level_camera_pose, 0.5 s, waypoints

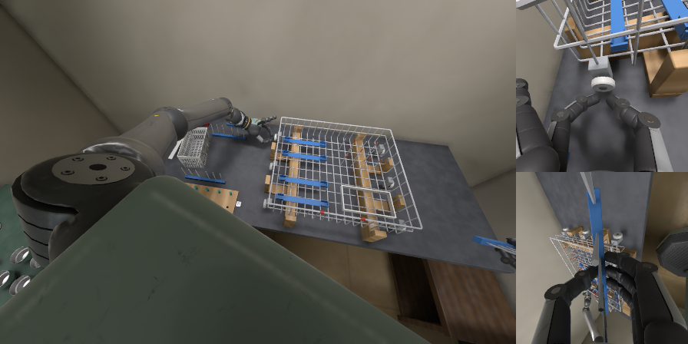R 608 444 59, -14 76 64, -24 60 -77, 9, tips 0 -15 145, 23 12 146, 0 12 147, -23 12 147. L 65 681 649, 78 63 5, -19 31 -93, 8, tips 0 15 144, 23 -101 130, 0 -10 145, -23 -102 130. Base. Camera 733, 0 85 53, 100 0 0
R652611265486576564476560423009t500500500i500500500m500500500r500500500 L516670412578563505481531407008t500500500i500500500m500500500r500500500 B500500500

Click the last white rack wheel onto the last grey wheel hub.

R652611265486576563476559423000t500512495i500494498m500493497r500493497 L517670412578563505481531407007t500500501i500499499m500497502r500499499
